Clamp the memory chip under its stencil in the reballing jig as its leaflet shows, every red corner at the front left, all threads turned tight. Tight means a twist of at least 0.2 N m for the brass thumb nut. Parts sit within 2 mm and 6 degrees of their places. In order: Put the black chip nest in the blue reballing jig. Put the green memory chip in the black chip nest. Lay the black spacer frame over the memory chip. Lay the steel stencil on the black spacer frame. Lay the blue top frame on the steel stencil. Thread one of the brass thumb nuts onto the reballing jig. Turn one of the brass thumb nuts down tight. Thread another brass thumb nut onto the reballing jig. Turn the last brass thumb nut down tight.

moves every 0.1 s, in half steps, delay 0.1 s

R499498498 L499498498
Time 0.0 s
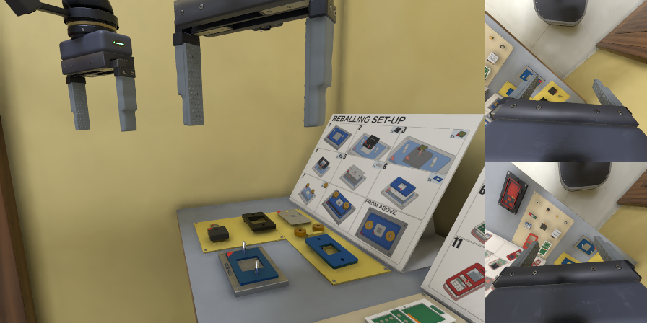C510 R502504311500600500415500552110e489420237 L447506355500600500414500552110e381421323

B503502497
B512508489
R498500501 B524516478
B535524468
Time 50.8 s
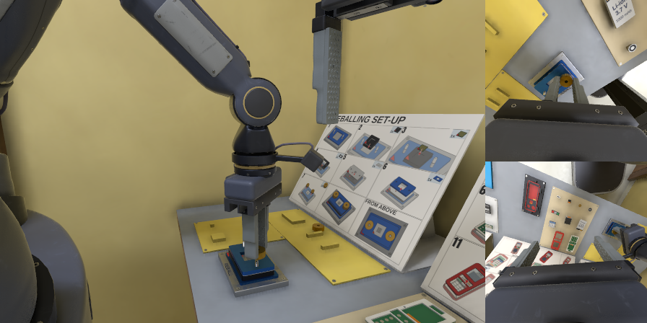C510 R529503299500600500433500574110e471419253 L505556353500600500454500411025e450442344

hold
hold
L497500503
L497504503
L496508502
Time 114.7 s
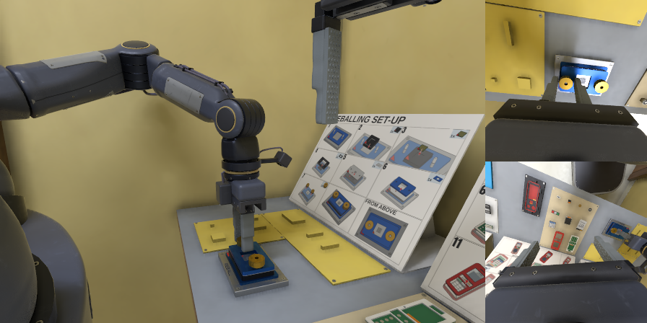C510 R529503299500600500433500574110e471419253 L499562369501600500534500406032e441473412

L499498499500450500500
L497498500500404500500e504486490
L497498500500382500500
L497498500500376500500
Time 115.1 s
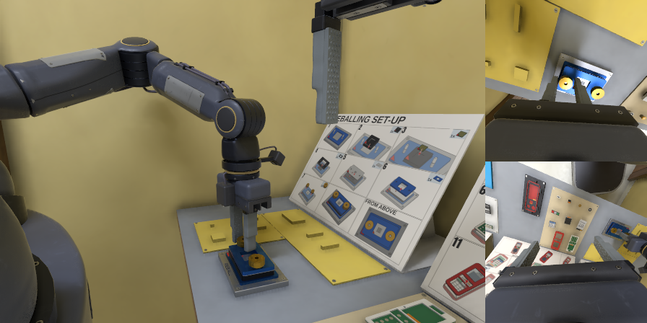C510 R529504299500600500433500574110e471419253 L499562369500600500572500431032e441470410

L499498499500378500500
L500498500500376500500e504480484
L499498501500380500500
L497498500499378499500
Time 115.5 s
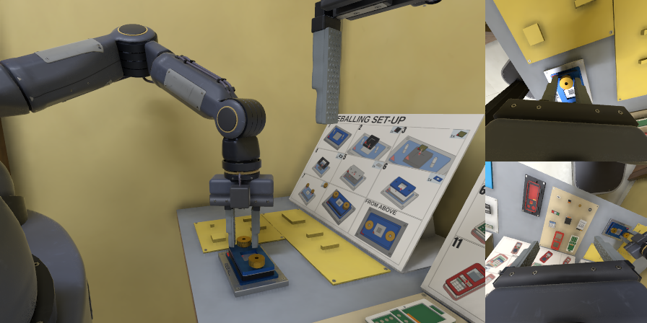C510 R529504299500600500433500574110e471419253 L499562369500600500599500512032e442465407

L497498500499376499500
L497498500500376500500e505476480
L497498500500378500500
L499498499500378500500
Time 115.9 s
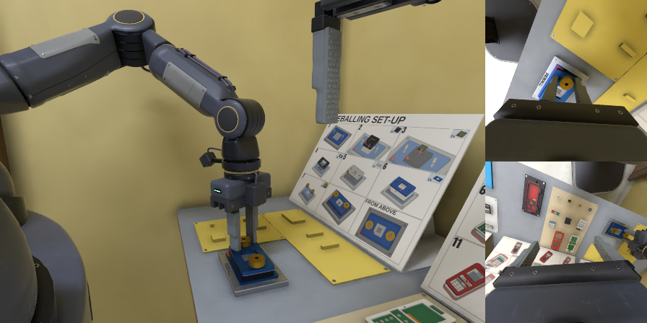C510 R529503299500600500433500574110e471419253 L499562369500600500552500585032e443459402

L497500500500380500500
L497498500500378500500e506478473
L497498500499378499500
L497498500499380499500
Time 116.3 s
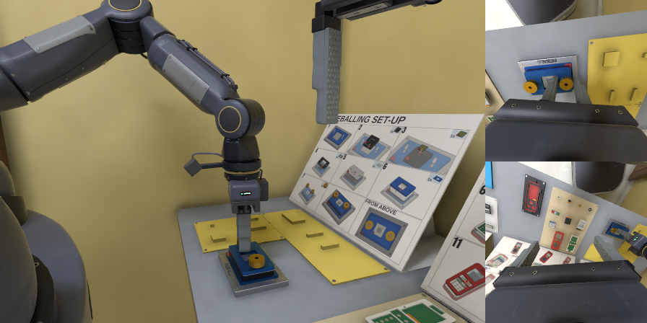C510 R529504299500600500433500574110e471419253 L499562369500600500467500594032e444454396

L499498499500378500500
L499498499500378500500e508480464
L497500500500378500500
L497500500500378500500
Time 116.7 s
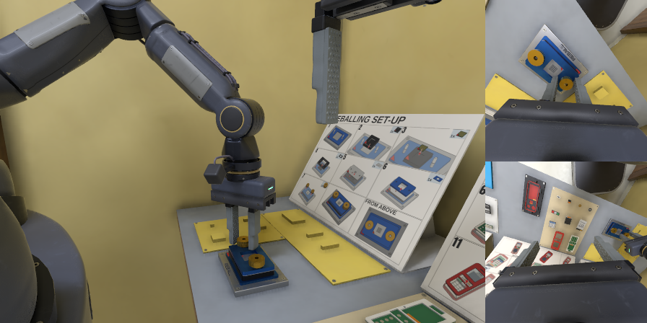C510 R529503299500600500433500574110e471419253 L499562369500600500406500534032e446449388

L499498501500376500500
L497496500501386499468e505484462
L497498500501426499500
L497498500500470500500
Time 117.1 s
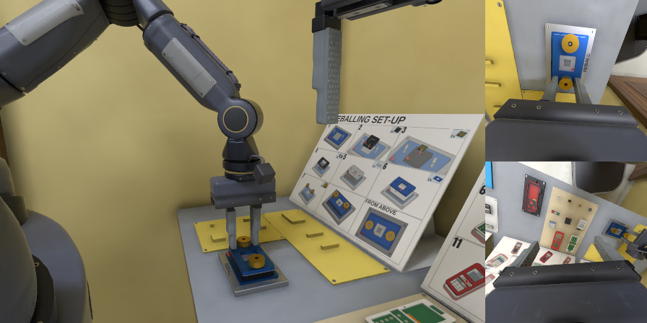C510 R529504299500600500433500574110e471419253 L499562369500600500412500453032e447446380

hold
hold
hold
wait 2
L496500499500550500500
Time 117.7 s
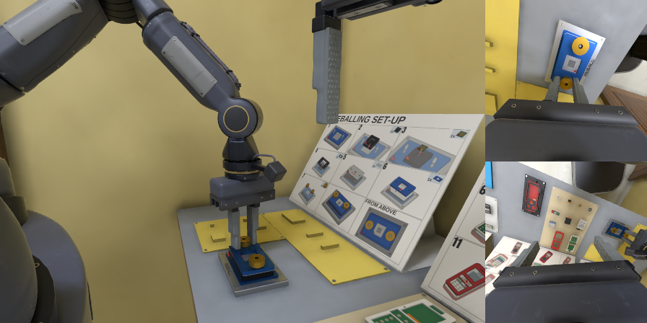C510 R529503299500600500433500574110e471419253 L499562369500600500415500448025e447446380

L496500499500600500500
L496500499500624500500
L496500499500624500500
L497500500499624501500e492526550
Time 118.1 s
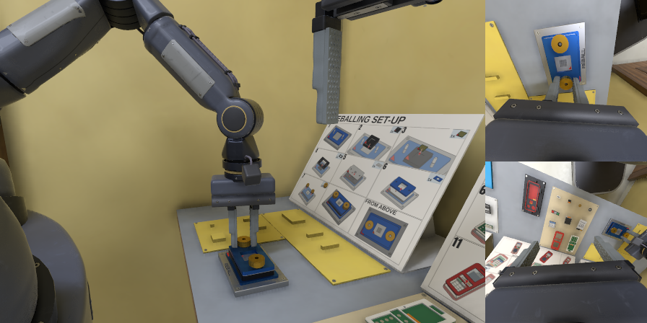C510 R529503299500600500433500574110e471419253 L499562369500600501401500513025e446448387

L497500500499624501500
L497500500500626500500
L497500500500624500500e493530540
L497500500500624500500
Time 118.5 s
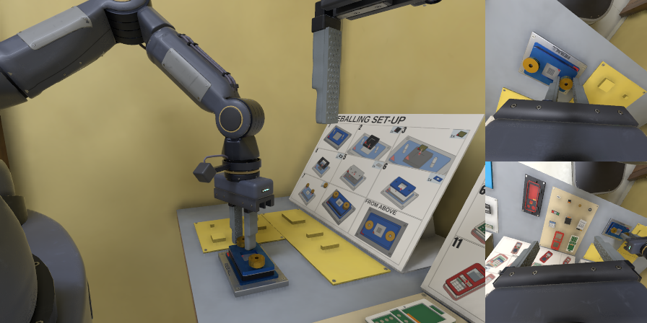C510 R529503299500600500433500574110e471419253 L499562369500600500448500585025e444454396

L499500499500626500500
L499500499500622500500
L497500497500624500500e496532531
L497500497500624500500
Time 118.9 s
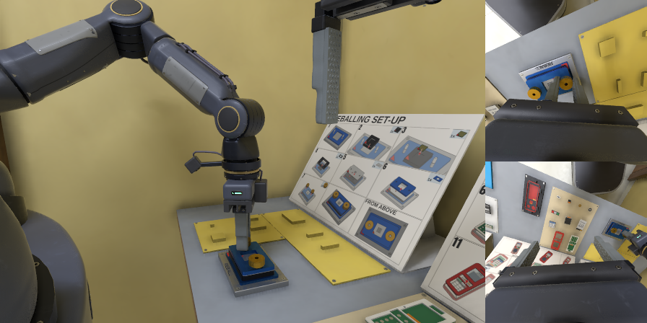C510 R529503299500600500433500574110e471419253 L499562369500600500535500594025e443460402

L497500497500622500500
L497500497500622500500
L497500497501624501500e497532521
L497500497500616500500
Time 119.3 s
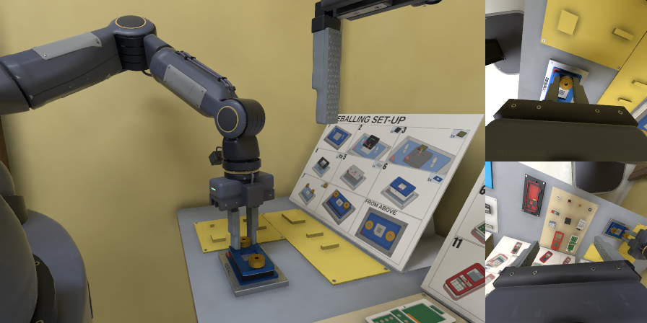C510 R529503299500600500433500574110e471419253 L499562370500600500595500532025e442465407

L497500497500604500500
L497500497500592500500
L497500497500582500500
L496500499500570500500e499522513
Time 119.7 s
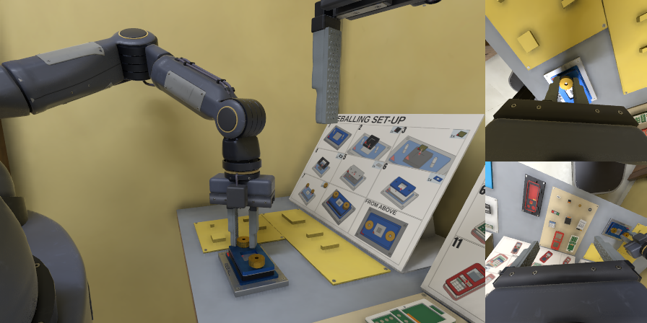C510 R529503299500600500433500574110e471419253 L499562369500600500592500461025e442469409

L497500500500556500500
L497500500500534500500
hold
L497500500500504500500
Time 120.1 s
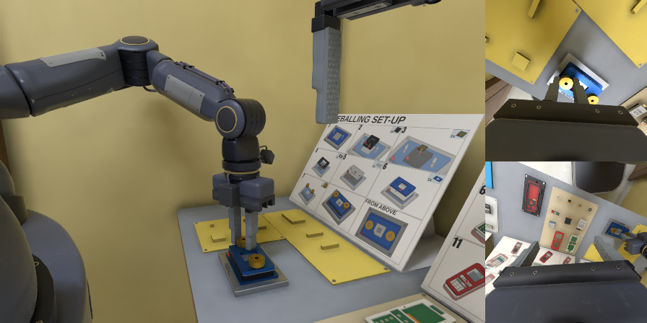C510 R529503299500600500433500574110e471419253 L499562369500600500575500434025e441471411

hold
hold
L497500500500518500500
L497500500500534500500
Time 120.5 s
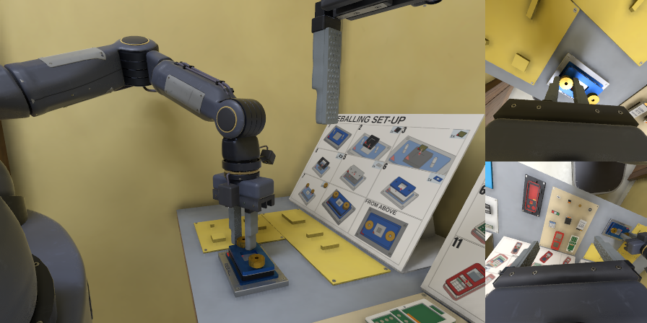C510 R529503299500600500433500574110e471419253 L499562369500600500574500433025e441471411

L497500500500538500500
L499500499500532500500
L499500499500524500500
L499500499500516500500
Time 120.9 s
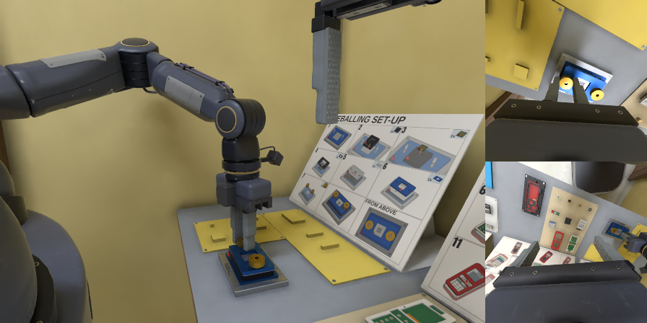C510 R529503299500600500433500574110e471419253 L499562369500600500555500417025e441472411

hold
hold
L499498499500502500510
hold
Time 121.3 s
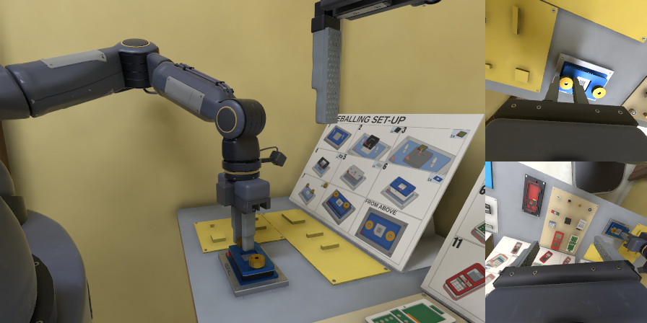C510 R529503299500600500433500574110e471419253 L499562369500600500551500414025e441472411

hold
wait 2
L499500501
hold
hold
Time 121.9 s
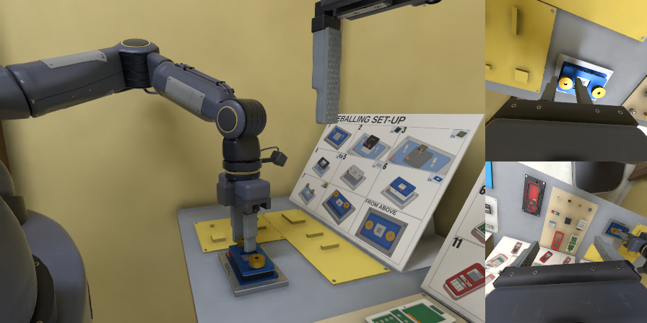C510 R529503299500600500433500574110e471419253 L499562369500600500551500414035e441473411

hold
L496486499
L496472499
L491452498
L487440496e478470504
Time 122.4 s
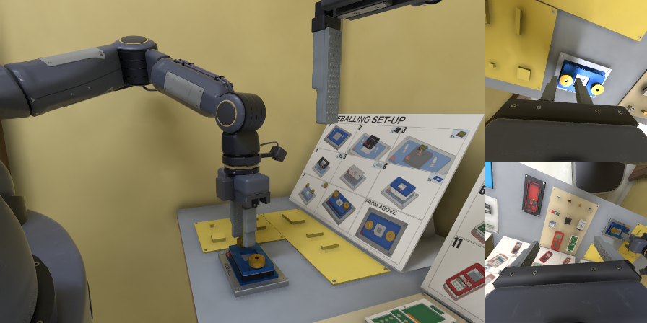C510 R529503299500600500433500574110e471419253 L499557369500600500551500414035e440469411

L478430494e473468505
L474432493e470462503
L474442493e473462500
L477456493e479472500
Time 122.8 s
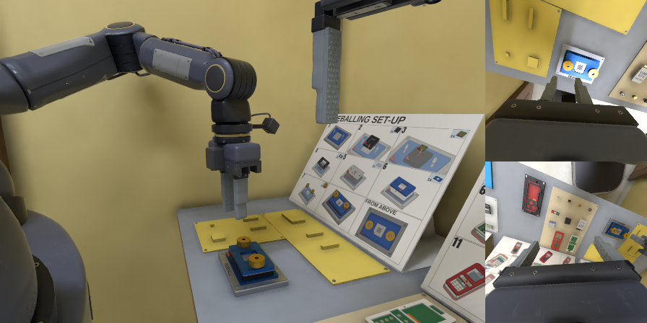C510 R529503299500600500433500574110e471419253 L494544368500600500551500414035e434462412

L483472495
L489486498
L494494497
hold
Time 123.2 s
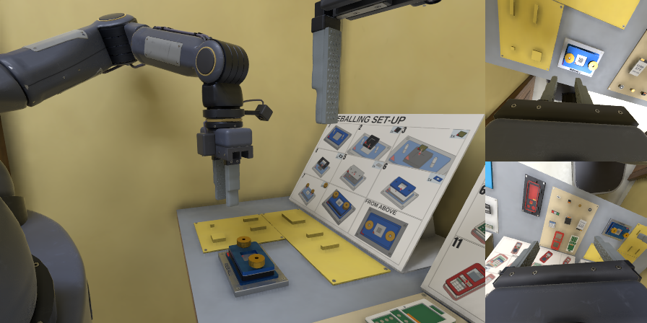C510 R529503299500600500433500574110e471419253 L492540367500600500551500414035e432459412

hold
hold
hold
hold
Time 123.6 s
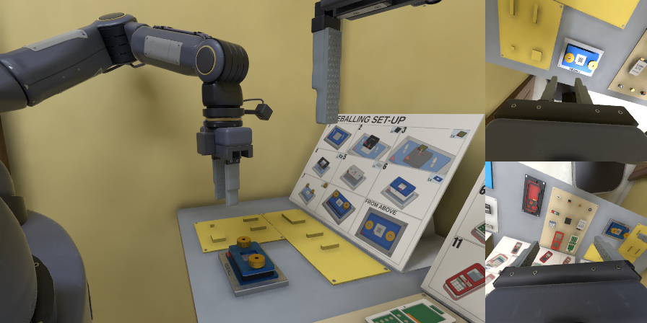C510 R529503299500600500433500574110e471419253 L492540367500600500551500414035e432459412

hold
hold
hold
hold
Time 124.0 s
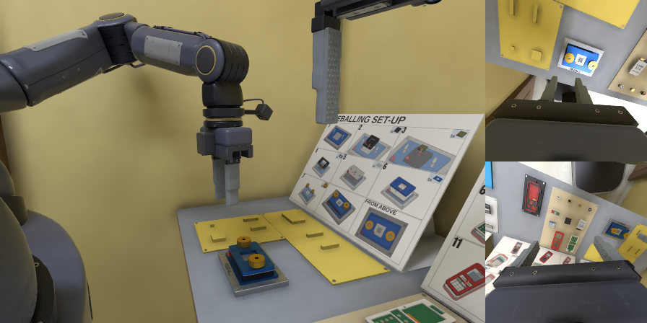C510 R529503299500600500433500574110e471419253 L492540367500600500551500414035e432459412

done
